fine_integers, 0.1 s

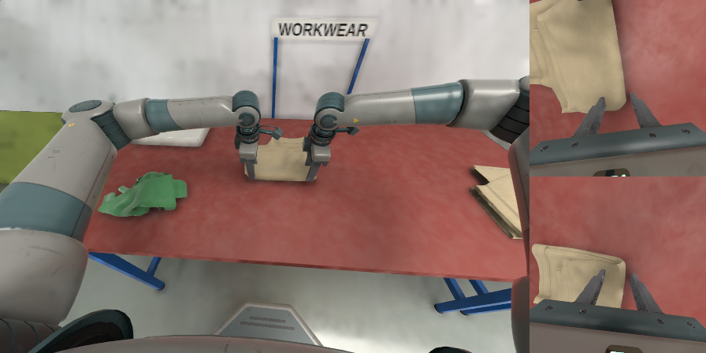R 609 -118 52, 18 0 -98, -98 -1 -18, 58. L 603 91 52, 18 0 -98, -98 -1 -18, 59. Base. Head 5 47. Camera 136 7 518, 68 6 -73, 8 -100 0
60859,-11843,5228,-21383,21132,-1928,5835,60263,9086,5164,-21368,21146,-1884,5867,0,0,0,847,8189

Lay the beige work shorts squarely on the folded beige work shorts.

61270,-11742,3225,-21402,21169,-1712,5835,60589,8995,3263,-21462,21205,-1815,5867,1,-3,5,840,8188
